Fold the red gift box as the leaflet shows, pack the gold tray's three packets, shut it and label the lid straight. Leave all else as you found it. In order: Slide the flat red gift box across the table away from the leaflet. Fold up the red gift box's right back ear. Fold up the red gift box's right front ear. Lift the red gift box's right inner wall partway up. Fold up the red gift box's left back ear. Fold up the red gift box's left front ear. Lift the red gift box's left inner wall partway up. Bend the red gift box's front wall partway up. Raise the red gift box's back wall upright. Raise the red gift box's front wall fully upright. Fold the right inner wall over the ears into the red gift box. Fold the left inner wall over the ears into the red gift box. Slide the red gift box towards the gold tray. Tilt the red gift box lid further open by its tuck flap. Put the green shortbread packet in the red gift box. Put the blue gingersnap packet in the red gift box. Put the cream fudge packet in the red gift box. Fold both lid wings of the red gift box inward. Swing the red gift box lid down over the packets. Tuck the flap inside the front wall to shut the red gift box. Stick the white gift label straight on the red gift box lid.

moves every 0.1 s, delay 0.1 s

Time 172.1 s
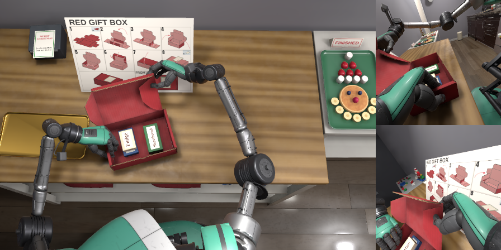C571 R469786384427551455452508587007t518544618i520566624m505565623r488575621l472577610e550777308 L433812332528591468406520473004t516469624i521451625m504450624r487451622l472450609e379802268

R502500495483507499500t501510497m500494499r500492500l500492500e508495499
R502501496485507499500t501511496i499486496r500495500
R502501497487505499500t501512496i499486496m500497500r500496500l500496500
R500501498492503499500t502513495i499484495m500495499r500497500l500497500
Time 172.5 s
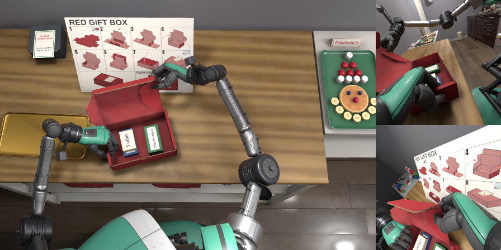C571 R470785382422541452461529587000t517545619i521563623m504558622r487563621l472565610e553775308 L433812332528591468406520473004t516469624i521451625m504450624r487451622l472450609e379802268

R499502499m500494499r500497500l500497500
R499502500499500499500t503514494i500483494m500493498r500497500l500497500 Lt503468486
R498503500t503515493m500493497r500497500
R498503501499499500500t503516493i499483494m500493497l500498500
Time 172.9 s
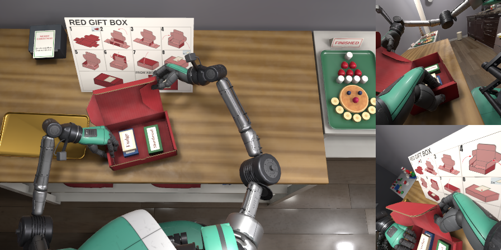C571 R470784382421538452464536586000t517545620i521561624m504557623r487559622l472561610e553774308 L433812332528591468406520473004t516469624i521451625m504450624r487451622l472450609e379802268

Rm501493497r500498500
R498503501
R498503501499499499500t503517492i499483493m501492496l500499500
R497502501
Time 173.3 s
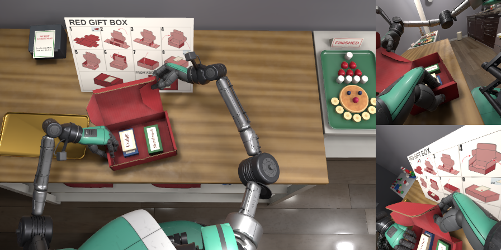C571 R470785383421537451464537586000t517544621i521561624m505556623r488557622l472559610e552774309 L433812332528591468406520473004t516469624i521451625m504450624r487451622l472450609e379802268

R497502500
R498502500500500500500
Rm500491496r500499500l500499500
hold
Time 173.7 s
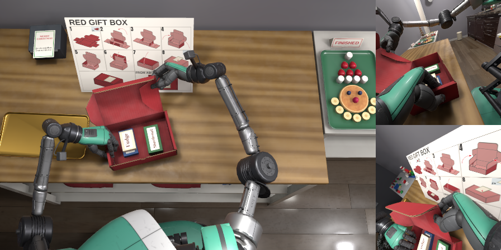C571 R470785383422537450464538585000t518544621i521561624m505556623r488556622l472558610e551774309 L433812332528591468406520473004t516469624i521451625m504450624r487451622l472450609e379802268

hold
Lt501483495i499510496m501503499r500502499l501501500
Rt503517493i499482493m500490495 L500501500t499500500i500501500m500501500r500501500l500501500
Lt500501500i500499500m500499500r500499500l500499500
Lt500501500i500499500m499498500r500498500l499498500
Rt503519492m500490495r500499500l500499500 Lt500501500i500498500m500497500r500497500
